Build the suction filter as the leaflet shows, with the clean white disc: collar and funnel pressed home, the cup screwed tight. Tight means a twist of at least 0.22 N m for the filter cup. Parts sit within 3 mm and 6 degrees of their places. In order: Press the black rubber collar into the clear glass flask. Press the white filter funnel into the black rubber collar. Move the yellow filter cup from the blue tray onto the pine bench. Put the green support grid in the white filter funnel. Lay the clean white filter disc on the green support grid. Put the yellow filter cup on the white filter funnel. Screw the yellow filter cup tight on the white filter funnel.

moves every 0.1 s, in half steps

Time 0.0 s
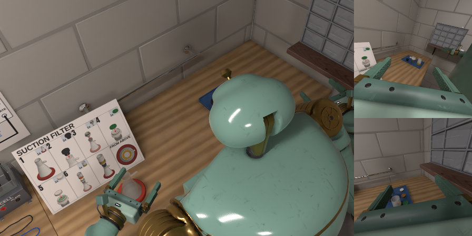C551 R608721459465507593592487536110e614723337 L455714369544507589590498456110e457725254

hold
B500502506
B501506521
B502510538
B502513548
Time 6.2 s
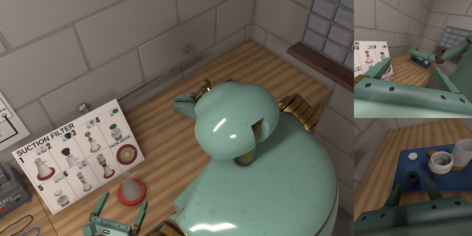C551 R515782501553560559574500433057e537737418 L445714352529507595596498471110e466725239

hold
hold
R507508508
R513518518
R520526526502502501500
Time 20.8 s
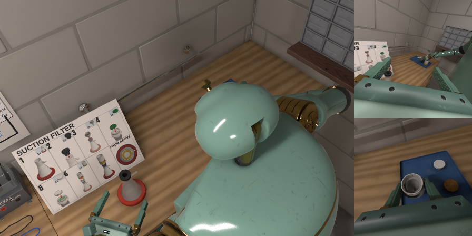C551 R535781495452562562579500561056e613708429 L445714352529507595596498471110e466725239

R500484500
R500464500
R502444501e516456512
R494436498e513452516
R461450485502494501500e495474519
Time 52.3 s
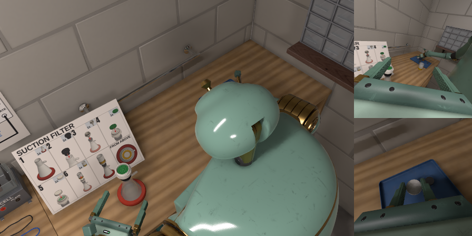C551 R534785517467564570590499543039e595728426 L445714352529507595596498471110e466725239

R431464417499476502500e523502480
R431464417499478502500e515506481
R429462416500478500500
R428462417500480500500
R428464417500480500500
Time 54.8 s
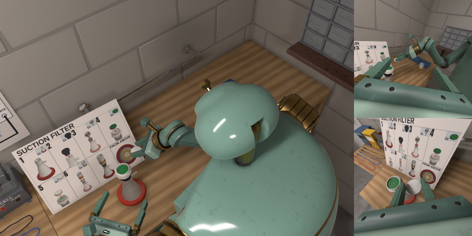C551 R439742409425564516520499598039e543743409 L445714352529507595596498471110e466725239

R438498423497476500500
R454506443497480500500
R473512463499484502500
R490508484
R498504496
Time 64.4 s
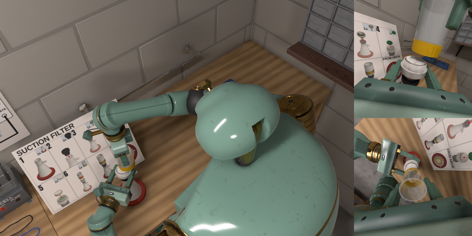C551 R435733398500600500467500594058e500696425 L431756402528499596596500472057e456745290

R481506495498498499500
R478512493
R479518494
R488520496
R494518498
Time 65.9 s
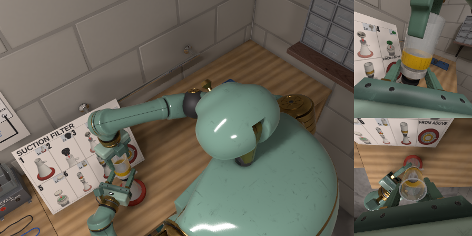C551 R431739396500600499572500570058e497695422 L431756402528499596596500472057e456745290

R499504502503612500500
R499504502503614500500
R499504502501612498500
R499504502500612500500
R499504502503612500500
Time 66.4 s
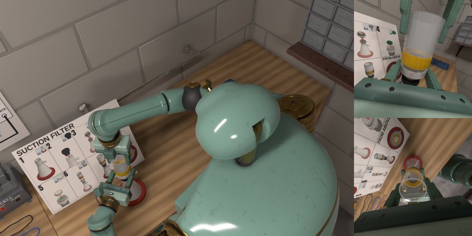C551 R431739396500600499597500476058e497690424 L431756402528499596596500472057e456745290

R499504502501614498500
R499504502500614500500
R499504502502612501500
R499504502502612501500
R499504502500612500500
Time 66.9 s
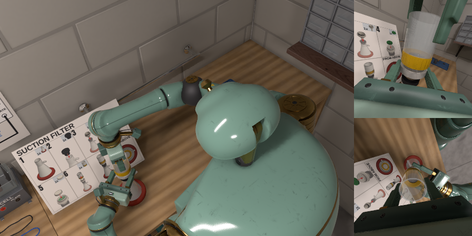C551 R431739396500600500531500405058e497684426 L431756402528499596596500472057e456745290

R499504502500612500500
R499504502503614500500
R499504502503614500500
R499502502500612500500
R499502502500612500500
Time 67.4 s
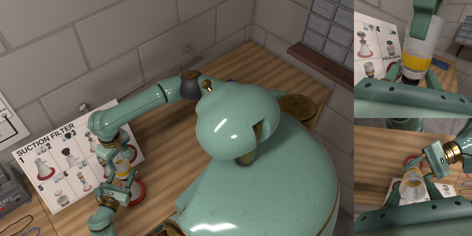C551 R431739396500600500444500417058e496678426 L431756402528499596596500472057e456745290

R499502502503610500500
R499502502503594500500
R499502502500572500500
R499502502500540500500
hold
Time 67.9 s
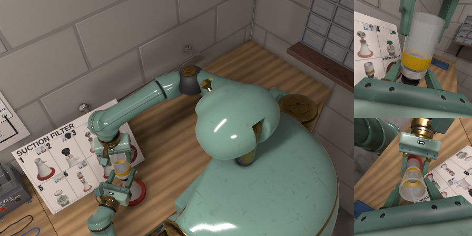C551 R431740396501600500401501486058e495673426 L431756402528499596596500472057e456745290

hold
hold
R499502502501500498514
R499502502501500498511
R497502500500500500500
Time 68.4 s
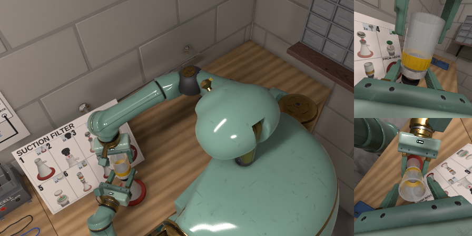C551 R431740397501600501401501487069e495673425 L431756402528499596596500472057e456745290

hold
R500500500500486500500
R500500500500460500500
R500500500498430499500
R500500503498408499500
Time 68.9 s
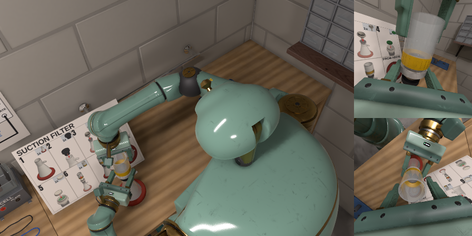C551 R431740396501600500408501460069e495675426 L431756402528499596596500472057e456745290

R499500502500394500500
R500502500500390500500
R499502502500390500500
R499500502500390500500
R500500500498388499500
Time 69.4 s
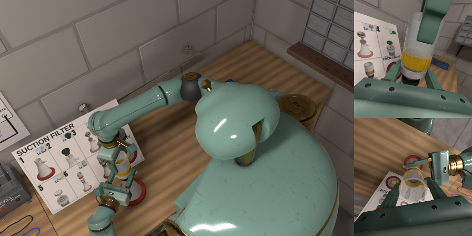C551 R431740397500600500482500402069e496681426 L431756402528499596596500472057e456745290

R500500500498388499500
R500502500500390500500
R499502502500390500500
R499502502500390500500
R500500500500388500500
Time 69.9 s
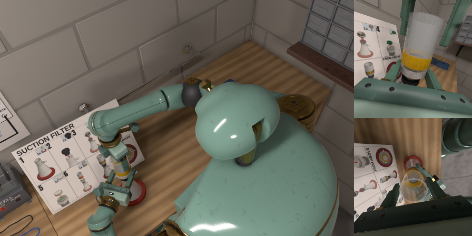C551 R431740397500600500574500432069e497687425 L431756402528499596596500472057e456745290

R500500500500388500500e501524493
R500502500500390500500
R500502500500390500500
R500500500500390500500
R500500500500388500500
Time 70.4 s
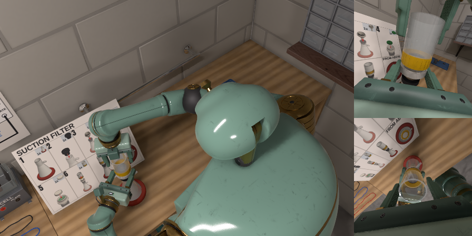C551 R431740397500600499596500527069e497693424 L431756402528499596596500472057e456746290

R499502502498388499500
R499500502498390499500
R500500500500390500500
R500500500500390500500e501522486
R500502500500388500500
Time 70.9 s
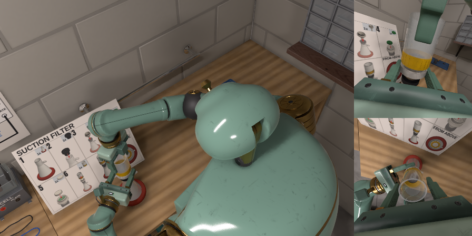C551 R431740396501600500538500593069e497697421 L431756402528499596596500472057e456746290

R499502502498398499500
R500500500498416499500
R499500502500444500500
hold
R499500502500494500500
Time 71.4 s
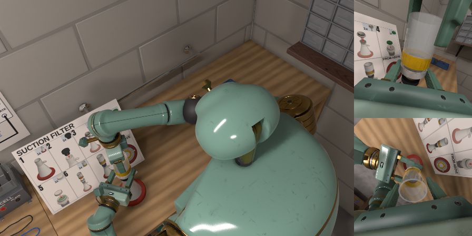C551 R431740397501600500466501594069e497700419 L431756402528499596596500472057e456746290

hold
hold
R498496499500502503500
R498494499499500504485
R499496502
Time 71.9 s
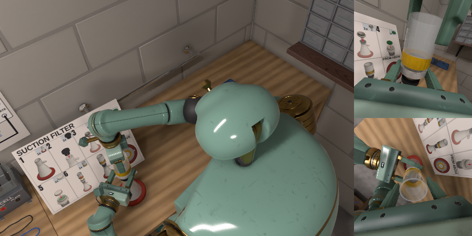C551 R430739396500600500466500594058e498700419 L431756402528499596596500472057e456746290

hold
hold
R500498500500506500500
R500500500500528500500
R500500500500554500500
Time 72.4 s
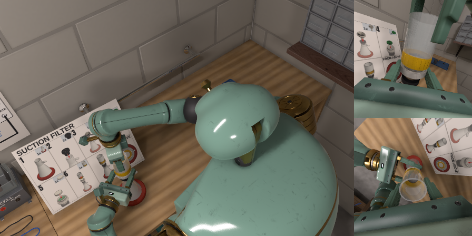C551 R430739396499600500474500596058e498699419 L431756402528499596596500472057e456746290

R499500502500580500500
R499500502500600500500
R499500502500610500500
R500500500499610502500
R499498502499610502500
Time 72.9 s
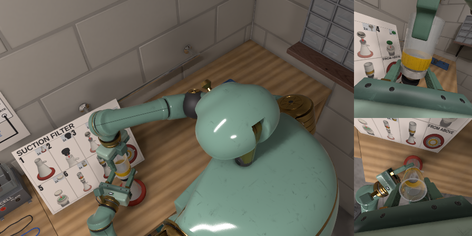C551 R431739397499600499557501582058e498695422 L431756402528499596596500472057e456746290

R497498500500612500500e499488504
R497498500500612500500
R498498499500610500500
R499498502499610502500
R499498502499612502500
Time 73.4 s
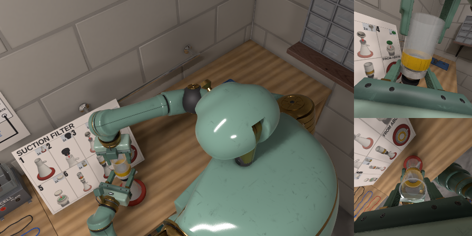C551 R431739397500600500600500496058e497691424 L431756402528499596596500472057e456746290

R497498500499612502500
R497498500500610500500
R497498500499610502500
R497498500499612502500
R497498500499612502500
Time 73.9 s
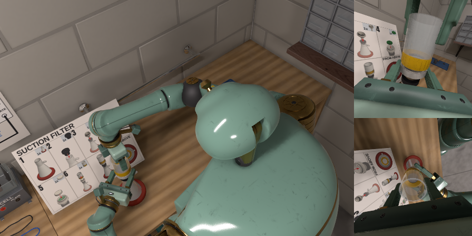C551 R431740396500600500558500418058e497686426 L431756402528499596596500472057e456746290

R497498500499610502500
R497498500499610502500
R497498500499612502500
R497498500499612502500
R497498500499610502500
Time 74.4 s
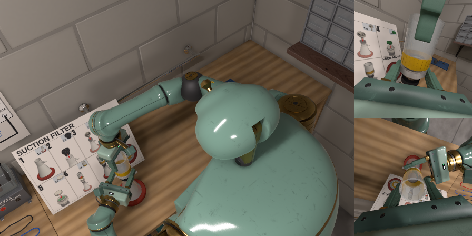C551 R431740396500600500461500408058e497680427 L431756402528499596596500472057e456746290

R497498500499610502500
R497498500499608502500
R497498500499594502500
R497498500499572502500
R497498500499540502500
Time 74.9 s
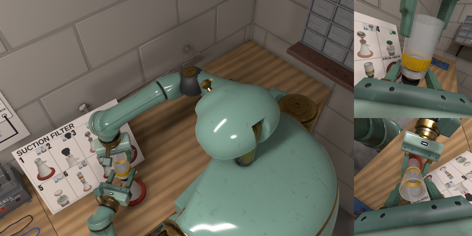C551 R431740396500600500402500480058e496675426 L431756402528499596596500472057e456746290

R497498500499514502500
hold
hold
R497498500499500502514
R497498500499500502511
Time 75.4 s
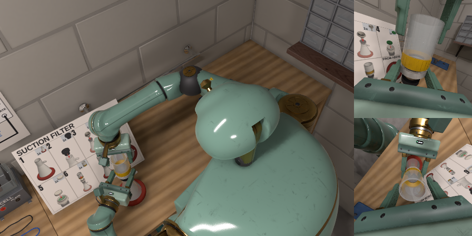C551 R431740396500600500401500487072e496674426 L431756402528499596596500472057e456746290

R497498500
R499500502
R499500502500484500500
R500500500500460500500
R500500500500432500500
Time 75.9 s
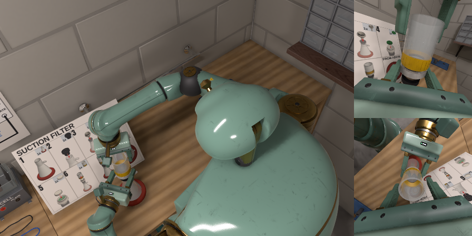C551 R430739396499600499405499468069e496675427 L431756402528499596596500472057e456746290

R500502503500408500500
R500502500500394500500
R500502500502390501500
R500500500502388501500
R499500502503388500500
